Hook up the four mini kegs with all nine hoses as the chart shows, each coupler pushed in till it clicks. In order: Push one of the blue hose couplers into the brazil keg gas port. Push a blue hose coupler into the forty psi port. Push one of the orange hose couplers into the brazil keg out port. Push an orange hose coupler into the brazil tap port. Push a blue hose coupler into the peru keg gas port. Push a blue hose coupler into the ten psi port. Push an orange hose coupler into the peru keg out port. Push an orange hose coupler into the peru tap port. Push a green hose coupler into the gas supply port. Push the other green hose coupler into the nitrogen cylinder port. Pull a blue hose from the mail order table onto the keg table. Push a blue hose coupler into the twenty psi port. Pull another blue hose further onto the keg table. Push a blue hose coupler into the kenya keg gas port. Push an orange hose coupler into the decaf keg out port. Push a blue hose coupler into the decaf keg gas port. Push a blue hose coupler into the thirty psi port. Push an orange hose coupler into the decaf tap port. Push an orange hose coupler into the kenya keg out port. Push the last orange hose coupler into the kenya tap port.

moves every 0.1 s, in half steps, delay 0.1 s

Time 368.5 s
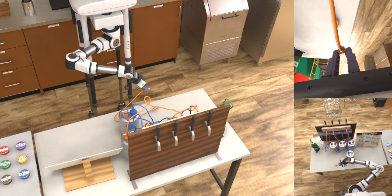C545 R503873651549585519438519576017e385810646

R528344497469478485500
R529350493466476480500
R527358491465476478500
R528366489463478477500e505480504
R528372487461478477500e506482502
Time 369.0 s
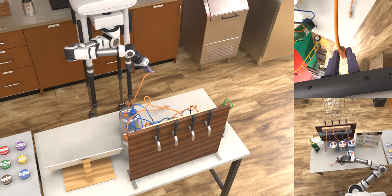C545 R510835650559581505430548553017e386799648

R527378485459478476500e508484500
R527380485455478477500e506484500
R527380485449478473500
R528380481444478470500
R527386476440480469500
